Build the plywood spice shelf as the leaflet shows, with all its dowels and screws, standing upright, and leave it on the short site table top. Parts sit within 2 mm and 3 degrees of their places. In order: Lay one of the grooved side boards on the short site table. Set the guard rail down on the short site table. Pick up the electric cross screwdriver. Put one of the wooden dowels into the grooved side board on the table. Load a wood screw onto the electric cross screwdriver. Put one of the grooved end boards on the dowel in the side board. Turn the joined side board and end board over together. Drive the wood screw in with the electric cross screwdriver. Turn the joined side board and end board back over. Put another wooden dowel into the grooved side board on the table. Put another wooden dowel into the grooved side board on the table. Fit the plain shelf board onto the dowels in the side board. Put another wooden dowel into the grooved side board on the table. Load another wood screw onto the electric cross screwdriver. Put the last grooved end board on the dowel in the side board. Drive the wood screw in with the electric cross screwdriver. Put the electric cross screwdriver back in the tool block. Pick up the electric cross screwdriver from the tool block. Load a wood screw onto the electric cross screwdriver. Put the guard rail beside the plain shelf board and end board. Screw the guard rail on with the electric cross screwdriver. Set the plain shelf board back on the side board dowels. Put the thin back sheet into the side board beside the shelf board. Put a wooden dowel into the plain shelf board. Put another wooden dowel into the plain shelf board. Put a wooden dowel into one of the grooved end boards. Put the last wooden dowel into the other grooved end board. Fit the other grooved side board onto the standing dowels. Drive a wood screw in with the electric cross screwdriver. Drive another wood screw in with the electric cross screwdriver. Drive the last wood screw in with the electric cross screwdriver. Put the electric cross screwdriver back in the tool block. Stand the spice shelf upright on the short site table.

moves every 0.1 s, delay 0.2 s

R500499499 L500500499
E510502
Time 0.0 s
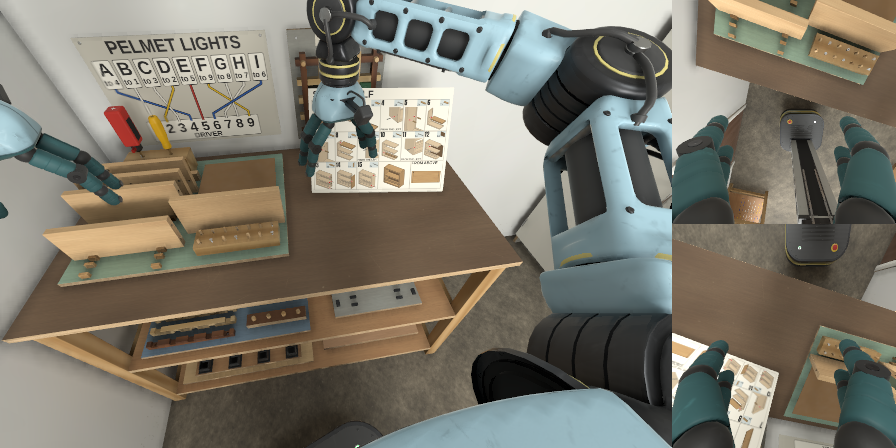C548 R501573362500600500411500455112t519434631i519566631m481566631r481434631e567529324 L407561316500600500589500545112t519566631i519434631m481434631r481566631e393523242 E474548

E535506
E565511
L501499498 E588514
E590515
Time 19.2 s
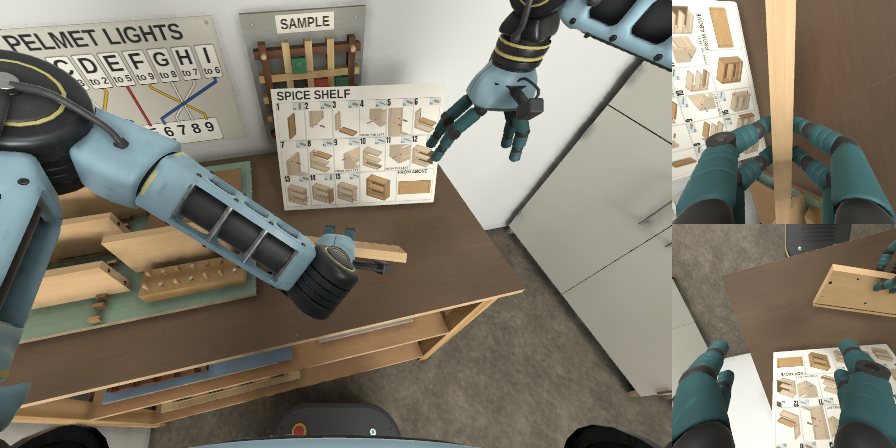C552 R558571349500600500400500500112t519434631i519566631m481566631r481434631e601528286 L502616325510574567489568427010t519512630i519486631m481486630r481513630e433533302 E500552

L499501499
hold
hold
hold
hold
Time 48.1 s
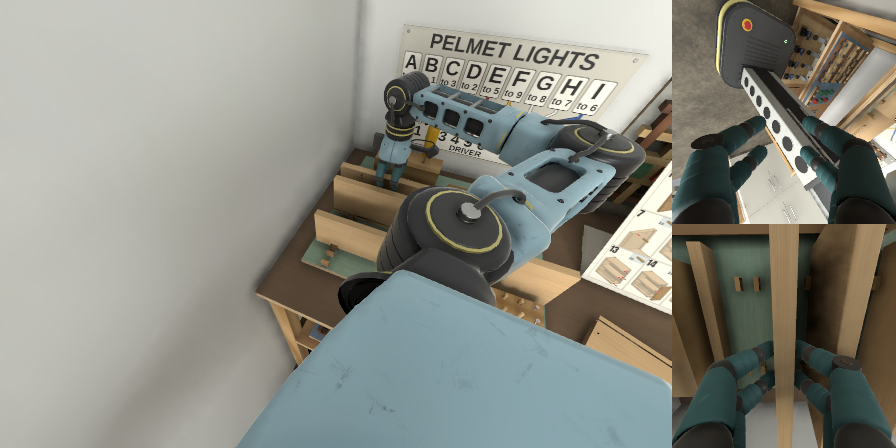C550 R533615383499600498459498409010t519487629i519513630m481513630r481487630e581557324 L451634173555571545500446584037t519527631i519474631m481473631r481526631e476556114 E438550

hold
hold
hold
hold
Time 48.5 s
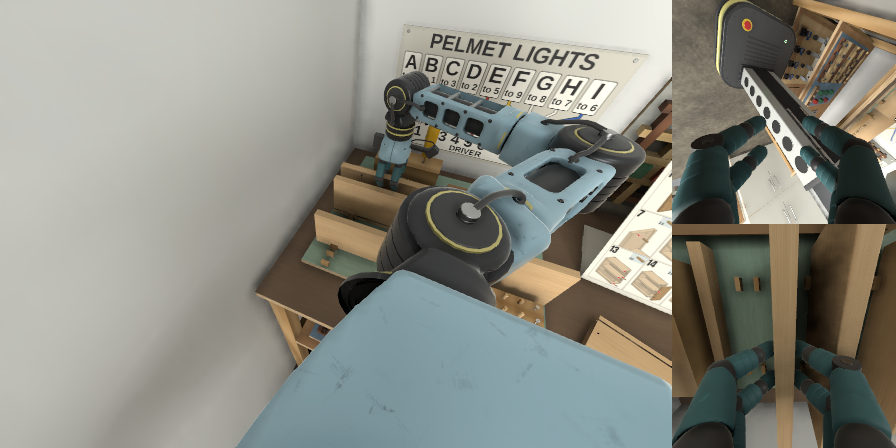C550 R533615383499600498459498409010t519487629i519513630m481513630r481487630e581557324 L451634173555571545500446584037t519527631i519474631m481473631r481526631e476556114 E438550

hold
hold
hold
hold
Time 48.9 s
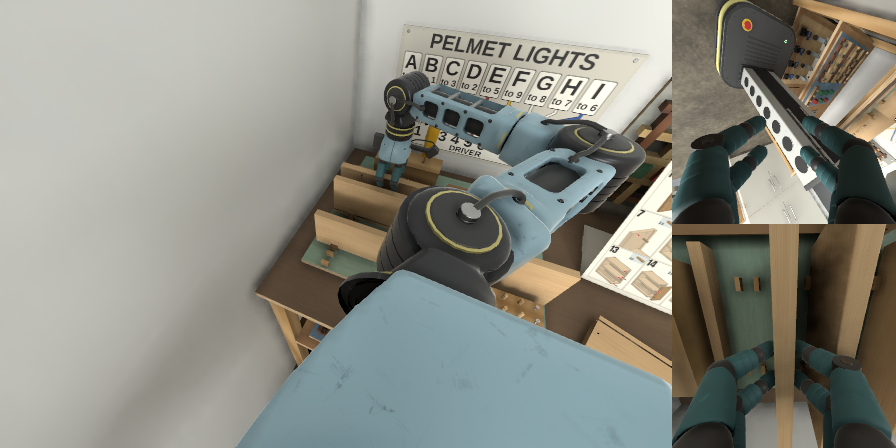C550 R533615383499600498459498409010t519487629i519513630m481513630r481487630e581557324 L451634173555571545500446584037t519527631i519474631m481473631r481526631e476556114 E438550

hold
Rt500533479i500451447m500452448
hold
hold
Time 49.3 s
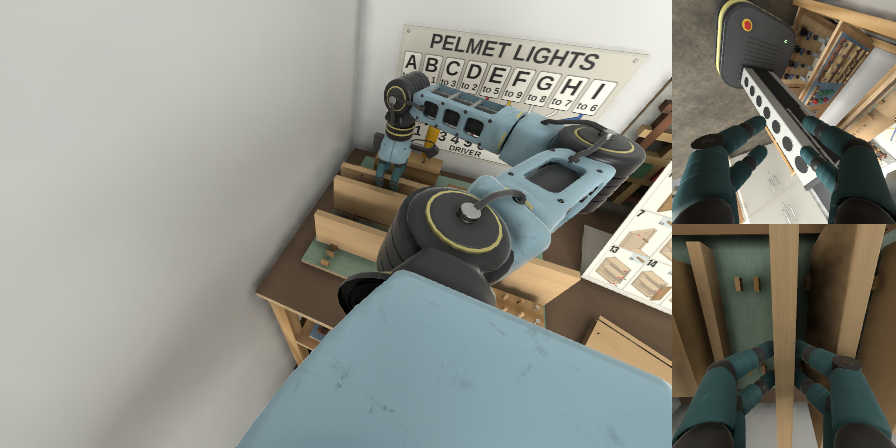C550 R533615383499600498459498409010t519487629i519513630m481513630r481487630e581557324 L451634173555571545500446584037t519527631i519474631m481473631r481526631e476556114 E438550

hold
hold
hold
hold
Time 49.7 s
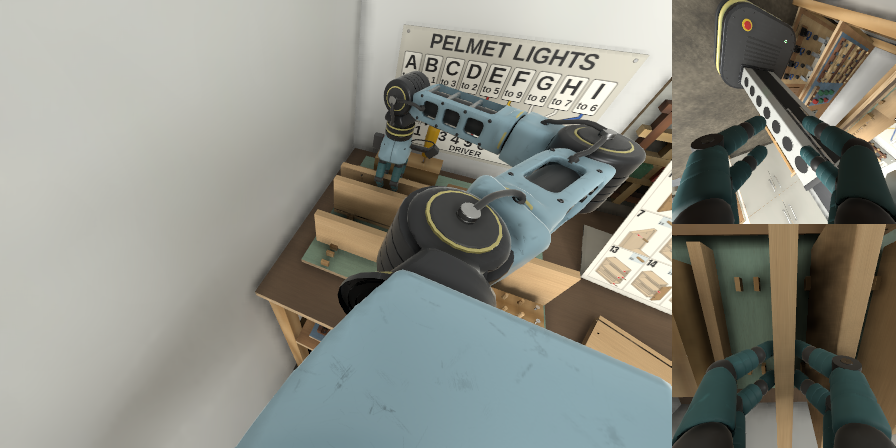C550 R533615383499600498459498409010t519487630i519513630m481513630r481487630e581557324 L451634173555571545500446584037t519527631i519474631m481473631r481526631e476556114 E438550

hold
hold
hold
hold
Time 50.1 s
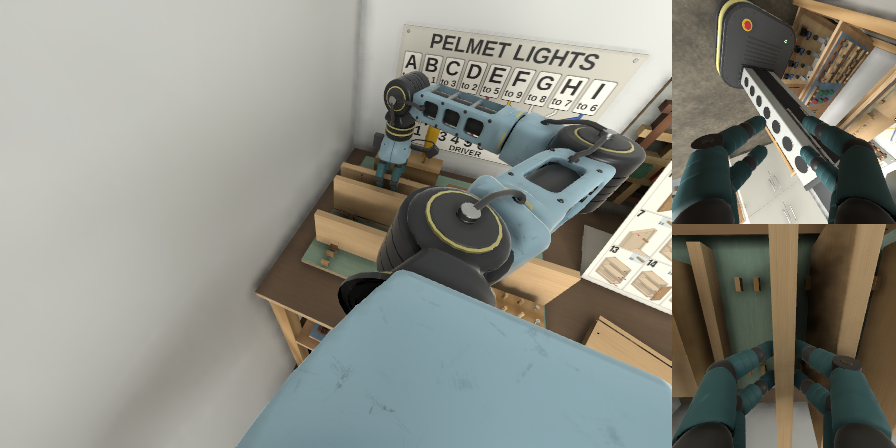C550 R533615383499600498459498409010t519487630i519513630m481513630r481487630e581557324 L451634173555571545500446584037t519527631i519474631m481473631r481526631e476556114 E438550

hold
hold
hold
hold
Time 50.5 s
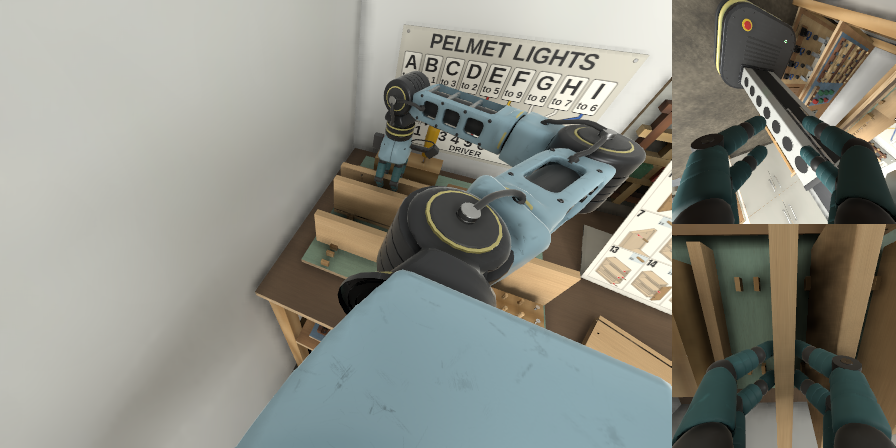C550 R533615383499600498459498409010t519487630i519513630m481513630r481487630e581557324 L451634173555571545500446584037t519527631i519474631m481473631r481526631e476556114 E438550

hold
hold
hold
hold
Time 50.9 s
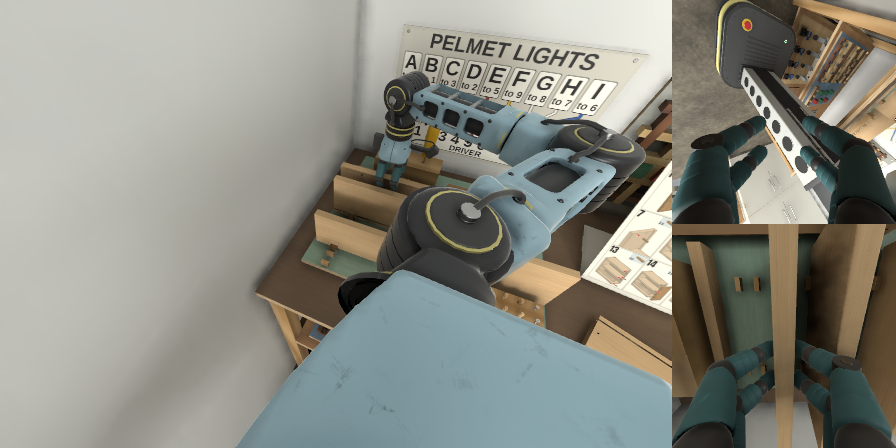C550 R533615383499600498459498409010t519487630i519513630m481513630r481487630e581557324 L451634173555571545500446584037t519527631i519474631m481473631r481526631e476556114 E438550

hold
hold
hold
hold
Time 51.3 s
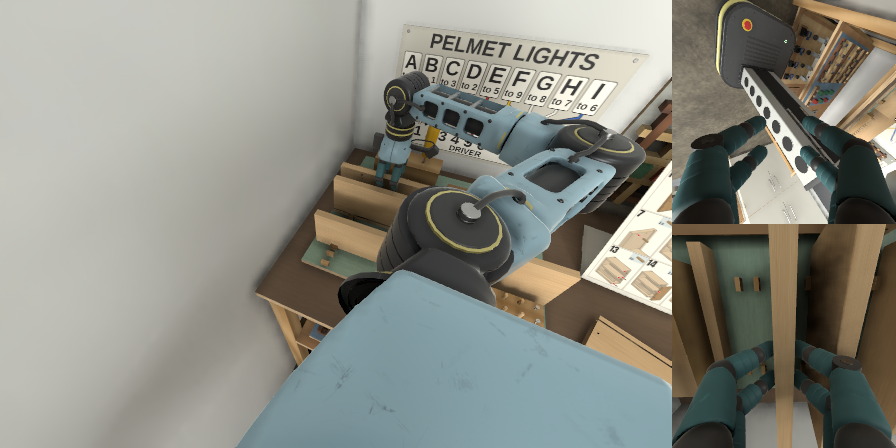C550 R533615383499600498459498409010t519487630i519513630m481513630r481487630e581557324 L451634173555571545500446584037t519527631i519474631m481473631r481526631e476556114 E438550

hold
hold
hold
hold
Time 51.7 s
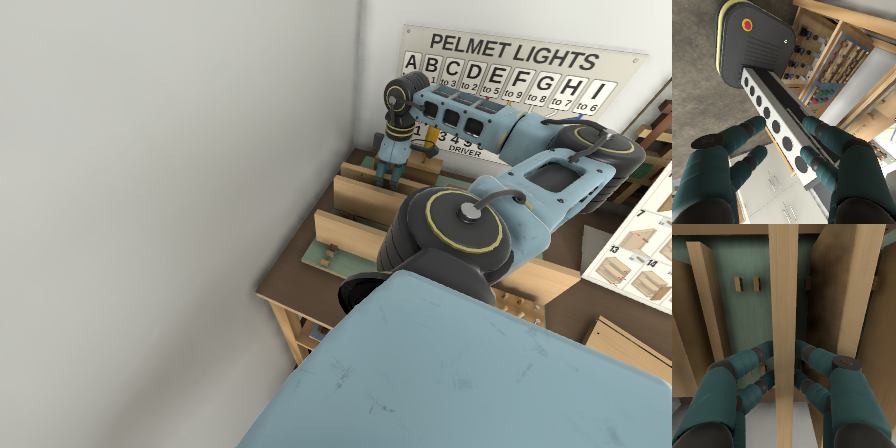C550 R533615383499600498459498409010t519487630i519513630m481513630r481487630e581557324 L451634173555571545500446584037t519527631i519474631m481473631r481526631e476556114 E438550

hold
hold
hold
hold
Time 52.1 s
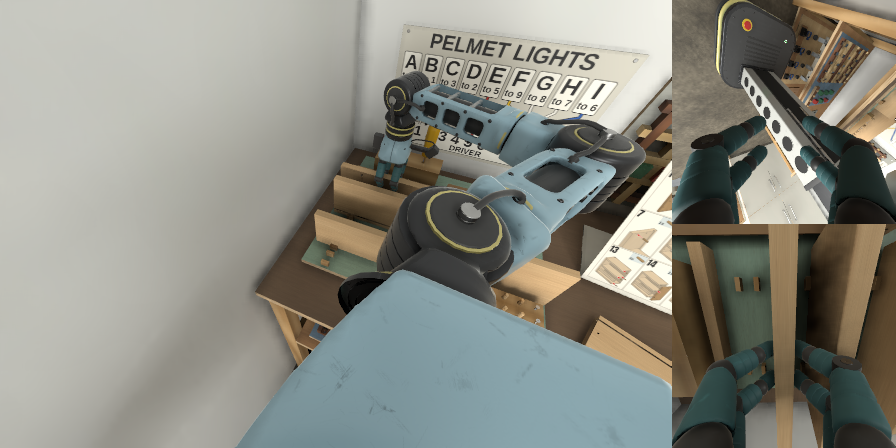C550 R533615383499600498459498409010t519487630i519513630m481513630r481487630e581557324 L451634173555571545500446584037t519527631i519474631m481473631r481526631e476556114 E438550

hold
hold
hold
hold
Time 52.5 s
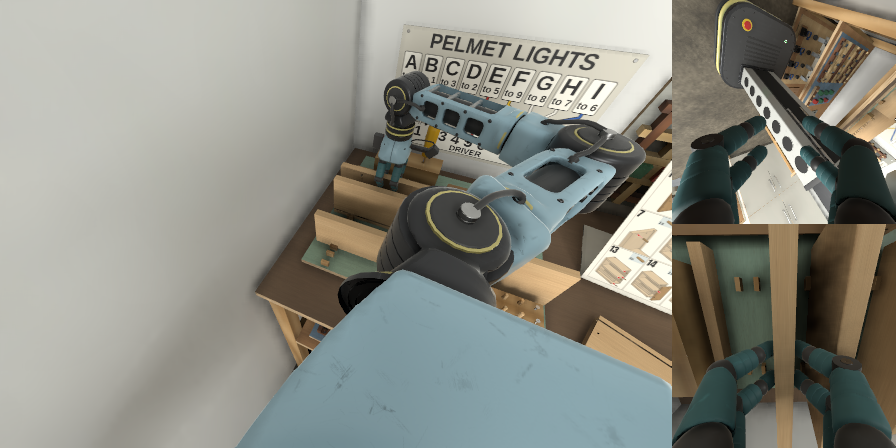C550 R533615383499600498459498409010t519487630i519513630m481513630r481487630e581557324 L451634173555571545500446584037t519527631i519474631m481473631r481526631e476556114 E438550

hold
hold
hold
hold
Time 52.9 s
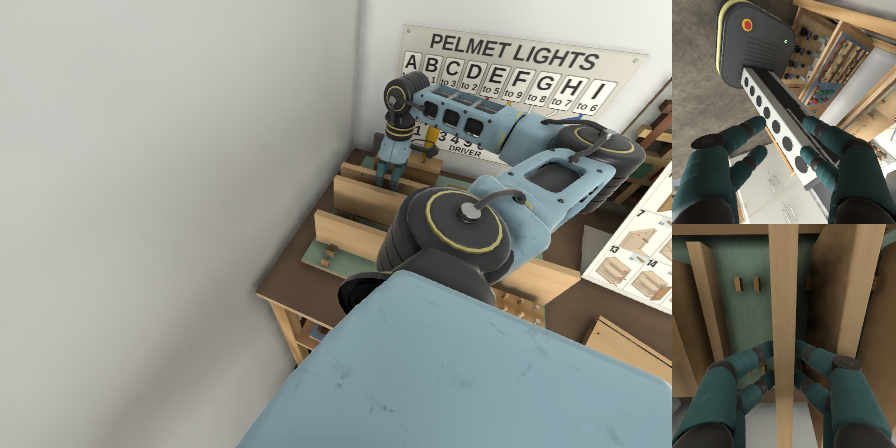C550 R533615383499600498459498409010t519487630i519513630m481513630r481487630e581557324 L451634173555571545500446584037t519527631i519474631m481473631r481526631e476556114 E438550

hold
hold
hold
hold
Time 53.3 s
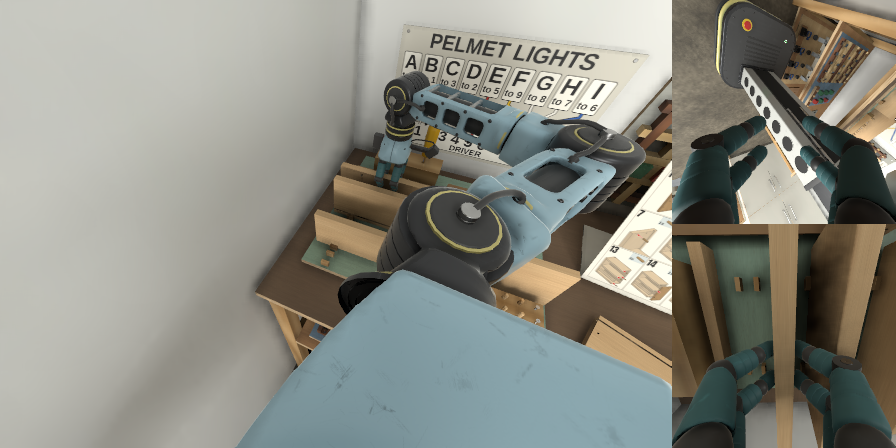C550 R533615383499600498459498409010t519487630i519513630m481513630r481487630e581557324 L451634173555571545500446584037t519527631i519474631m481473631r481526631e476556114 E438550

R499500499t500527485i500456460m500456461r500543464
Rt500511495i500479489m500479489r500520490
Rt500499500i500501500m500501500r500499500
Rt500497500i500503500m500503500r500497500
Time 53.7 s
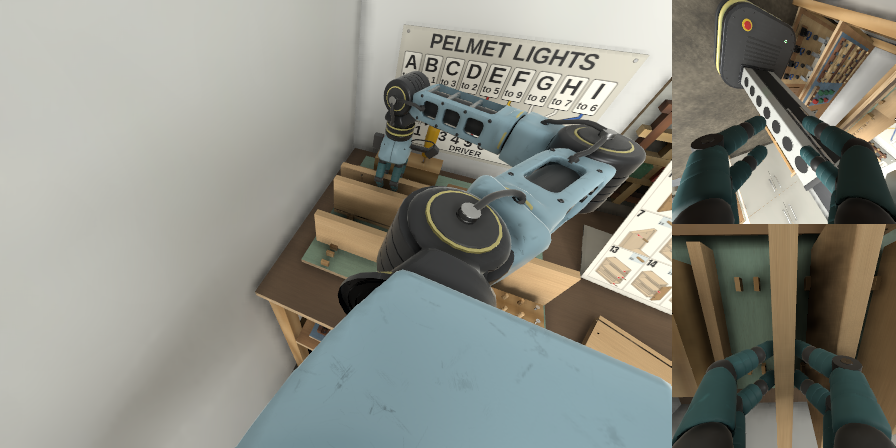C550 R533615383499600498459498409011t519487630i519513630m481513630r481487630e581557324 L451634173555571545500446584037t519527631i519474631m481473631r481526631e476556114 E438550

Rt500496500i500505500m500505500r500496500
Rt500493500i500508500m500508500r500493500
R500500500t500492501r500493500
Rt500496501r500495500
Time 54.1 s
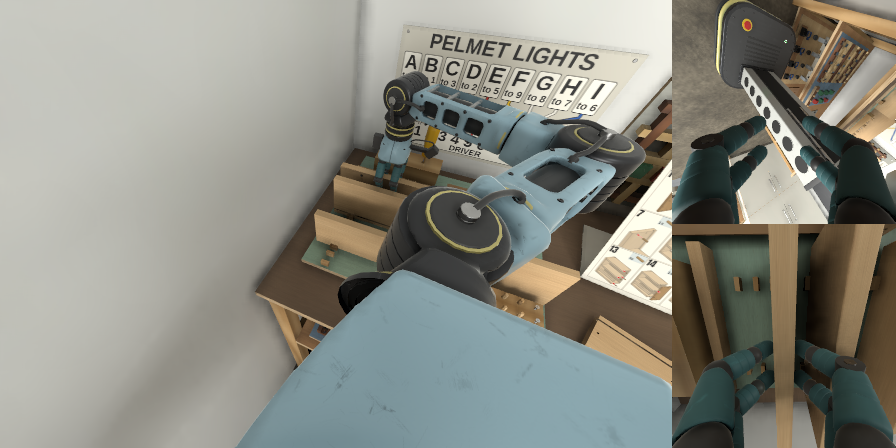C550 R533615383499600498459498409019t519483630i519517631m481517631r481483631e581557324 L451634173555571545500446584037t519527631i519474631m481473631r481526631e476556114 E438550

R500499500i500502500m500502500
R500493500e499503501
R500486500e500502500
R498475502e498501503
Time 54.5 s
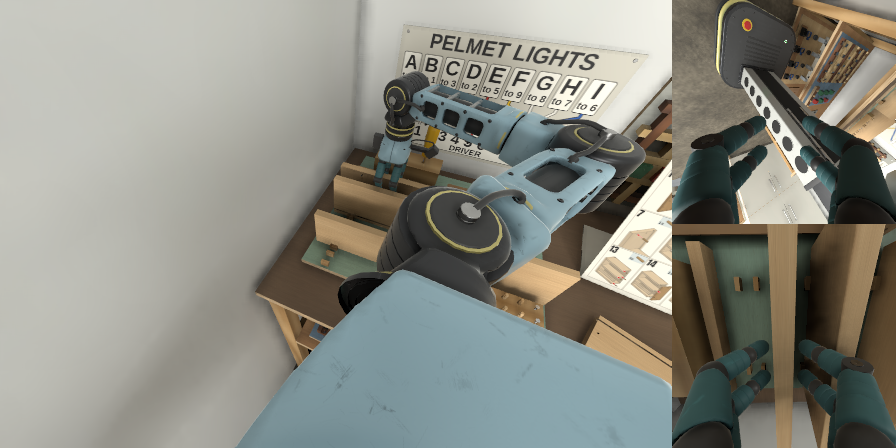C550 R533615383499600498459498409030t519477631i519523631m481523631r481477631e581557324 L451634173555571545500446584037t519527631i519474631m481473631r481526631e476556114 E438550

R495468506500500499500
R485471520501500497500
R476479535502500495500
R468487546503501493500
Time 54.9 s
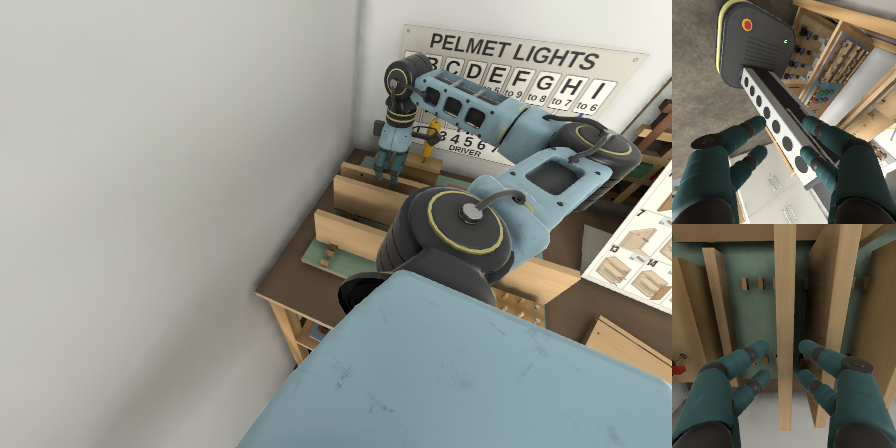C550 R533607384499600498460498409030t519477631i519523631m481523631r481477631e580557325 L451634173555571545500446584037t519527631i519474631m481473631r481526631e476556114 E438550

R465492551503501492500
R467497551503501492500
R472503550504500493500
R484515544
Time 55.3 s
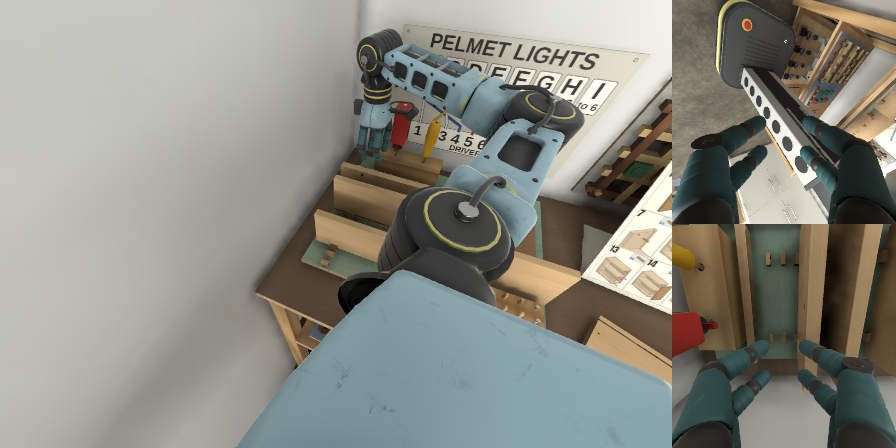C550 R522601399507600500459503409030t519477631i519523631m481523631r481477631e569553338 L451634173555571545500446584037t519527631i519474631m481473631r481526631e477556114 E438550

R496528538503500497500
R505536529
R509538523
R508532516
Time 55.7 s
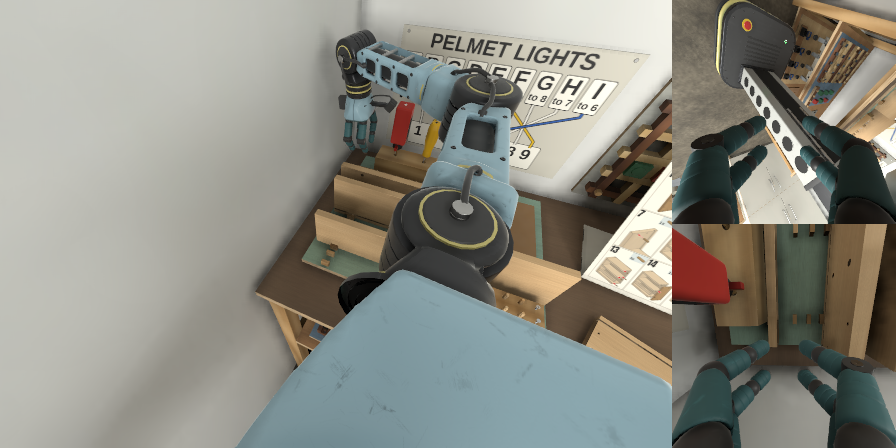C550 R517607414513599502459507409030t519477631i519523631m481523631r481477631e553551349 L451634173555571545500446584037t519527631i519474631m481473631r481526631e477556114 E438550

R506524510
R503514504
hold
hold
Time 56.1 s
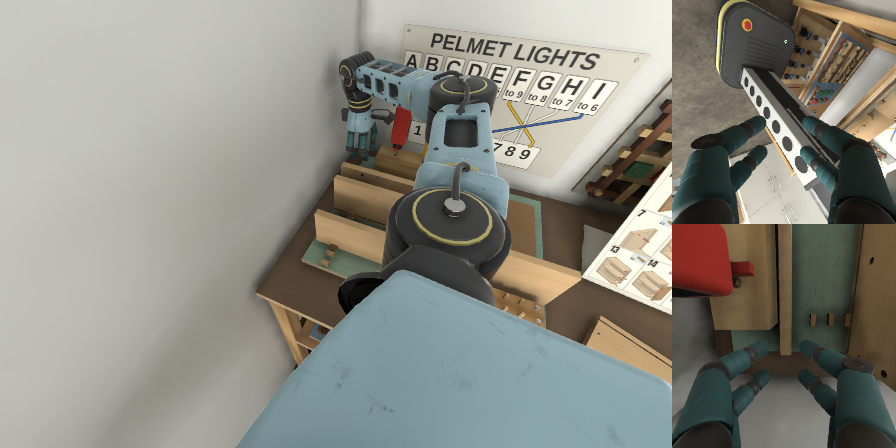C550 R519618420513599503459508409030t519477631i519523631m481523631r481477631e547553351 L451634173555571545500446584037t519527631i519474631m481473631r481526631e477556114 E438550

hold
hold
hold
R501500500
hold
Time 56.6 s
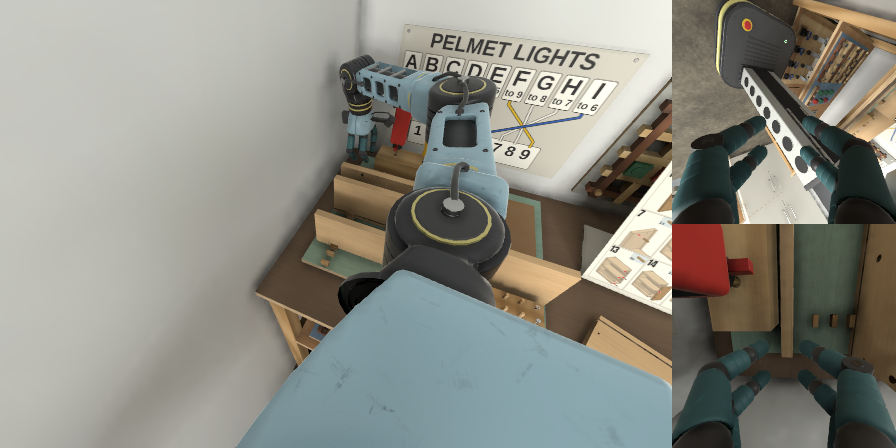C550 R520619420513599503459509409030t519477631i519523631m481523631r481477631e547553351 L451634173555571545500446584037t519527631i519474631m481473631r481526631e477556114 E438550

hold
hold
R500503499
R500508499
R500514499
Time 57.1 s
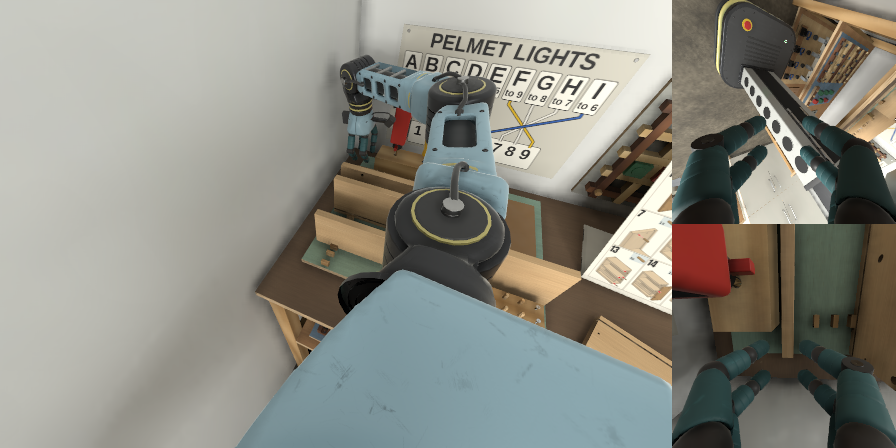C550 R520619420513599503459509409030t519477631i519523631m481523631r481477631e547553351 L451634173555571544500446584037t519527631i519474631m481473631r481526631e477556114 E438550

R500518498
R500520499
R500521498
R501520499
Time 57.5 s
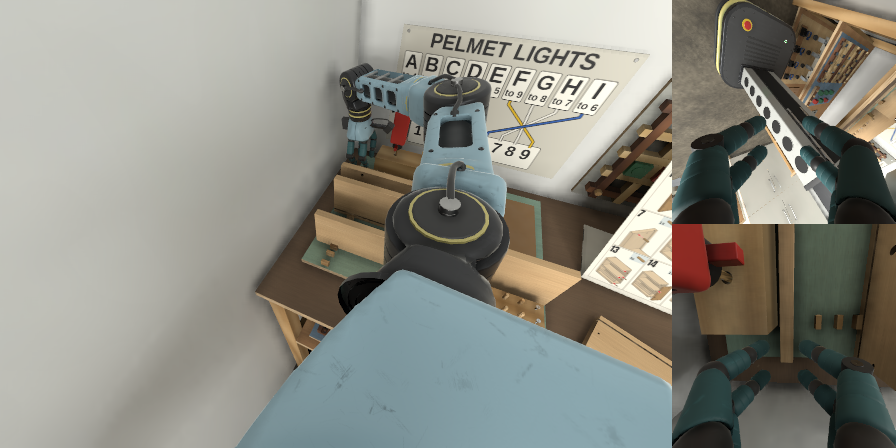C550 R520624420513599503459509409030t519477631i519523631m481523631r481477631e546554351 L451634173555571544500446584037t519527631i519474631m481473631r481526631e477556114 E438550

R501518499
R502515498
R503511498
R503507498
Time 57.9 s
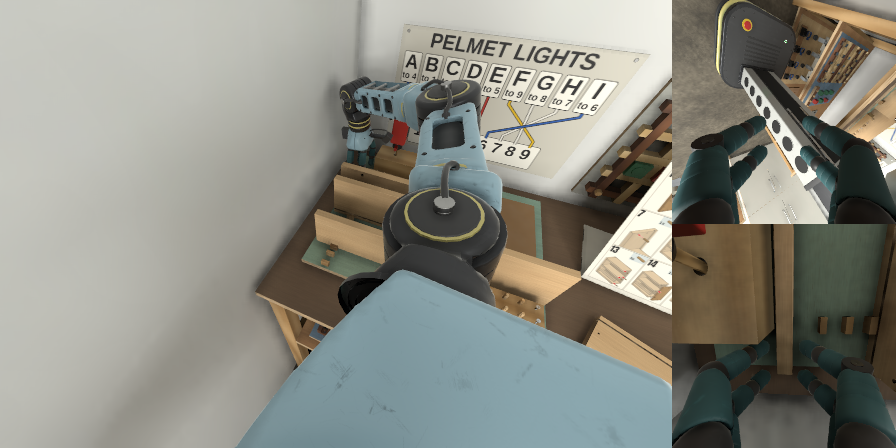C550 R520631420513599503459509409030t519477631i519523631m481523631r481477631e544555352 L451634173555571545500446584037t519527631i519474631m481473631r481526631e477556114 E438550

R503505498
hold
hold
hold
